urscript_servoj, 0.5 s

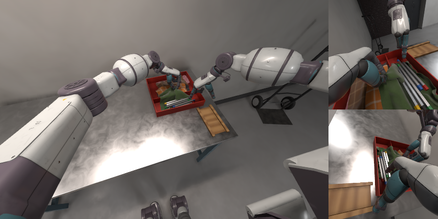R joints 88 71 -86 102 97 -58 -35, 599 -382 100, -17 -18 -97, 44 86 -24, 85, tips 21 -13 152, 21 130 153, 9 54 93. L joints 88 1 -85 46 119 -60 -51, 743 -252 82, -30 -15 -94, -9 99 -13, 0, tips 20 -48 151, 25 -66 153, 8 -56 79. Torso joints 513. Base. Head -14 54. Camera 163 -18 674, 56 -14 -81, -25 -97 0
servoj([1.5276, 1.2321, -1.5093, 1.7810, 1.6857, -1.0174, -0.6147]) # right
rq_move(73) # right
set_thumb([0.021, -0.013, 0.152]) # right
set_index([0.021, 0.130, 0.153]) # right
set_middle([0.009, 0.054, 0.093]) # right
servoj([1.5392, 0.0181, -1.4838, 0.8108, 2.0751, -1.0440, -0.8845]) # left
rq_move(255) # left
set_thumb([0.020, -0.048, 0.151]) # left
set_index([0.025, -0.066, 0.153]) # left
set_middle([0.008, -0.056, 0.079]) # left
set_torso([0.513])
set_base([0.000, 0.000, 0.0000])
set_head([-0.2502, 0.9512])

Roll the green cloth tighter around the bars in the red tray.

servoj([1.5498, 1.2730, -1.5205, 1.8430, 1.4825, -1.0324, -0.3189]) # right
rq_move(74) # right
set_thumb([0.021, -0.014, 0.152]) # right
set_index([0.021, 0.129, 0.153]) # right
set_middle([0.009, 0.054, 0.092]) # right
servoj([1.5389, 0.0176, -1.4839, 0.8091, 2.0751, -1.0445, -0.8852]) # left
set_thumb([0.025, -0.075, 0.140]) # left
set_index([0.030, -0.041, 0.141]) # left
set_head([-0.2481, 0.9511])
